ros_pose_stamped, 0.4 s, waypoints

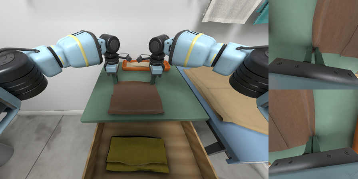R 648 -109 814, -1 1 -100, 100 1 -1, 2. L 656 109 813, -5 0 -100, -100 1 5, 11. Base. Head 0 45. Camera 240 0 1158, 71 0 -71, 0 -100 0
right_pose: {position: {x: 0.6483, y: -0.1085, z: 0.8136}, orientation: {x: -0.705, y: -0.709, z: 0.001, w: 0.004}}
right_gripper: {position: 0.0024}
left_pose: {position: {x: 0.6555, y: 0.1090, z: 0.8134}, orientation: {x: 0.703, y: -0.711, z: -0.016, w: 0.018}}
left_gripper: {position: 0.0108}
base: {forward: 0.0000, left: 0.0000, turn_left: 0.000}
head: {pan: -0.002, tilt: 0.785}

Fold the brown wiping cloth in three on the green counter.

right_pose: {position: {x: 0.6478, y: -0.1086, z: 0.8097}, orientation: {x: -0.705, y: -0.709, z: 0.003, w: 0.006}}
right_gripper: {position: 0.0036}
left_pose: {position: {x: 0.6524, y: 0.1089, z: 0.8093}, orientation: {x: 0.703, y: -0.711, z: -0.016, w: 0.018}}
left_gripper: {position: 0.0027}
head: {pan: -0.003, tilt: 0.783}
